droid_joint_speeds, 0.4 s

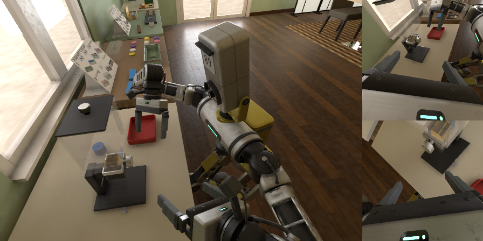R joints 103 32 -52 116 -78 97 57, 350 -40 222, 33 45 -83, 59 -79 -19, 110. L joints 77 77 -23 103 -40 87 -52, 338 264 303, 27 -86 -42, -91 -8 -42, 110. Torso joints 224. Base. Camera 399 444 700, -25 -69 -68, -92 39 -7

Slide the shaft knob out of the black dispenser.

[0.55, -0.55, -0.85, -0.08, -0.43, 0.08, 1.16, 0.00, 0.01, -0.01, 0.00, -0.01, -0.01, 0.01, 0.01, 0.00, -0.003, 0.000, 0.000, 0.000]
